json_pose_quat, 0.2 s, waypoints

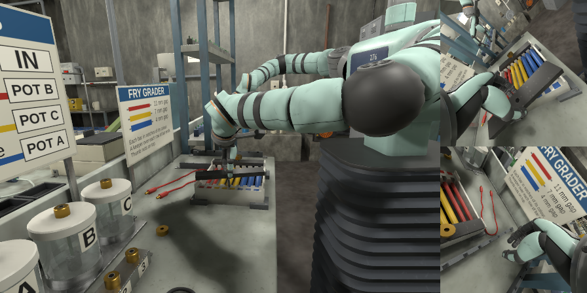R 488 -226 1043, 0 0 -100, 98 19 0, 16, tips 13 25 105, 18 53 105, 3 54 105. L 475 113 991, 0 0 -100, -11 99 0, 32, tips 13 -17 105, 17 -61 105, 3 -61 105. Base. Camera 460 731 1229, 6 -96 -26, -100 -5 -4
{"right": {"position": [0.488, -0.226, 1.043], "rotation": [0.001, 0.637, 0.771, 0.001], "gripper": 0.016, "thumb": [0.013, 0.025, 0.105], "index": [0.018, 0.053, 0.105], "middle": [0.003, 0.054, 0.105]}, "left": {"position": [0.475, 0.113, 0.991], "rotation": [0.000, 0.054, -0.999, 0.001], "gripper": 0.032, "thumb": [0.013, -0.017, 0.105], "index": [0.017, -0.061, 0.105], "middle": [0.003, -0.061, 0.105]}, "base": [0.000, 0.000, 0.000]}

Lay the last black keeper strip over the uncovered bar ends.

{"right": {"position": [0.488, -0.227, 1.042]}, "left": {"position": [0.476, 0.086, 0.984], "rotation": [-0.001, -0.048, -0.999, 0.002], "gripper": 0.017, "thumb": [0.014, -0.027, 0.103], "index": [0.018, -0.055, 0.104], "middle": [0.003, -0.059, 0.104]}}
